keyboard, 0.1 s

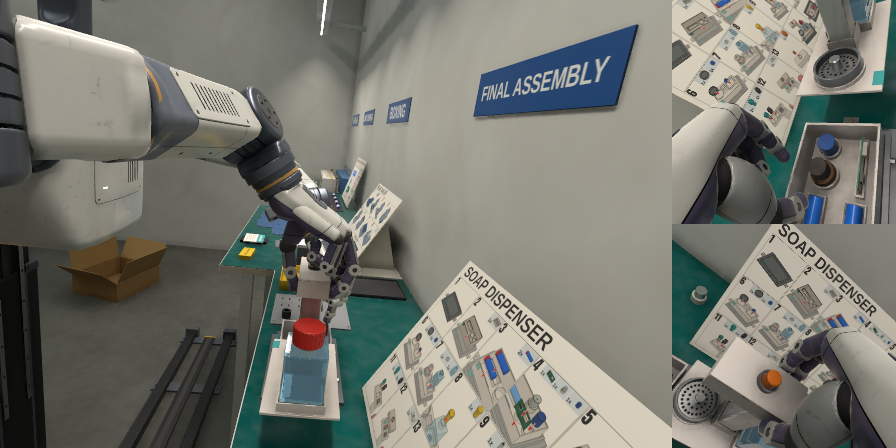R -5 201 499, 0 100 0, 100 0 7, 36, tips 16 21 124, 23 72 125, 6 72 125, -10 43 56, -22 42 51. L 9 333 690, -6 99 -15, -65 7 76, 19, tips 15 -23 124, 15 -71 125, 6 -43 74, -10 -40 66, -22 -39 60. Base. Camera 447, 3 22 97, 99 -12 0

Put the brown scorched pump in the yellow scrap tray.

R> s10 x15 L> d2 f4 s7 i2 e2 l1
